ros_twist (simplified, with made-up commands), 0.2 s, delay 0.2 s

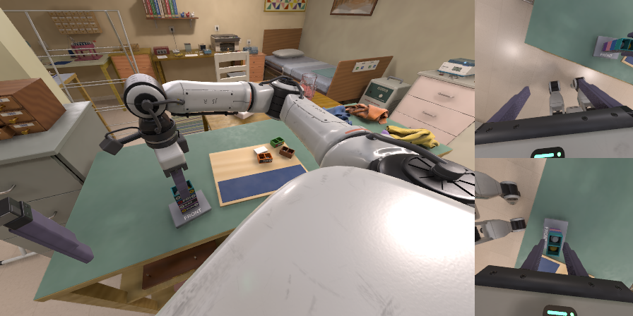R 425 -160 126, 0 0 -100, 96 -27 0, 48. L 350 106 225, 0 0 -100, 0 -100 0, 128. Base. Head -48 43. Camera 125 -62 494, 48 -54 -68, -75 -66 0

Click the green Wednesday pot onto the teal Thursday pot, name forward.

right_twist: {linear: {x: -0.004, y: -0.064, z: 0.013}, angular: {x: 0.00, y: 0.00, z: 0.00}}
right_gripper: {position: 0.048}
left_twist: {linear: {x: 0.000, y: 0.000, z: 0.000}, angular: {x: 0.00, y: 0.00, z: 0.00}}
left_gripper: {position: 0.128}
cmd_vel: {linear: {x: 0.000, y: 0.000}, angular: {z: 0.00}}
head: {pan: 0.00, tilt: 0.00}
